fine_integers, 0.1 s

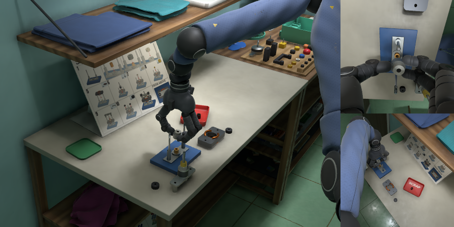R 490 -606 93, 0 0 -100, -79 61 0, 20, tips 0 -22 157, 15 20 160, -15 19 160. Base. Camera 592 629 904, -5 -86 -50, -100 4 3
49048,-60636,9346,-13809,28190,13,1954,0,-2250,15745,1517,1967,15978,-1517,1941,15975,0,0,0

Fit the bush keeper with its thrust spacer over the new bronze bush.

49107,-60698,6209,-13790,28163,-23,492,0,-1615,15485,1517,1360,15694,-1517,1373,15741,-2,8,-2
